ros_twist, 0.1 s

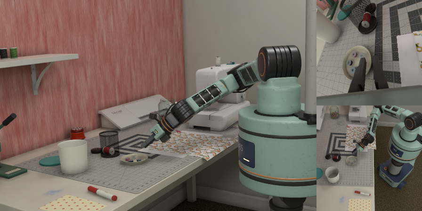R 495 -282 42, 72 -25 -64, -52 -81 -27, 14. Camera 710 1359 525, -17 -97 -18, -98 19 -5

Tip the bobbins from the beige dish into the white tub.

twist: {linear: {x: 0.050, y: -0.009, z: -0.079}, angular: {x: 0.00, y: 0.00, z: 0.00}}
gripper: {position: 0.014}
